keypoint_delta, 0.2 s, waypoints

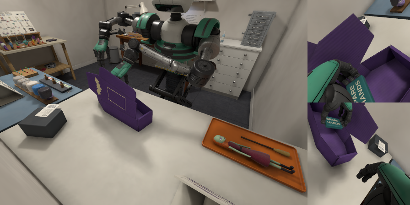R -300 331 874, 1 100 0, -18 0 -98, 80, tips 16 0 125, 24 94 125, 7 95 125, -10 40 66, -22 39 59. L -170 372 638, 1 100 0, 76 -1 65, 65, tips 14 -8 124, 21 -88 126, 4 -88 125, -13 -88 122, -28 -84 109. Base. Camera 1272, 2 59 81, 100 -3 0

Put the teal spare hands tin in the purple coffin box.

R500500500499500496501500504t500500500i500500500m500500500r500500501l500500500 L450504517486501494514500507t499480498i500511500m500508500r500502500 B500500500
